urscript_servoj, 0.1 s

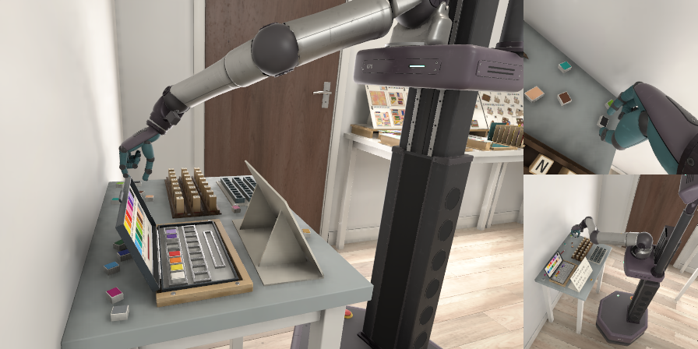R joints 15 111 -80 52 141 58 -82, 596 -396 26, 0 0 -100, 99 -14 0, 14, tips 15 27 124, 15 67 125, 6 44 74, -10 40 66, -21 39 60. Torso joints 849. Base. Camera 774 505 300, -52 -81 -28, -85 53 5
servoj([0.2615, 1.9448, -1.3998, 0.9134, 2.4663, 1.0110, -1.4246])
rq_move(219)
set_thumb([0.015, 0.027, 0.124])
set_index([0.015, 0.067, 0.125])
set_middle([0.006, 0.044, 0.074])
set_ring([-0.010, 0.040, 0.066])
set_little([-0.021, 0.039, 0.060])
set_torso([0.849])
set_base([0.000, 0.000, 0.0000])

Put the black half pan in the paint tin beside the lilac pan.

servoj([0.2745, 1.9566, -1.3933, 0.8879, 2.4697, 0.9952, -1.4328])
rq_move(218)
set_thumb([0.015, 0.026, 0.124])
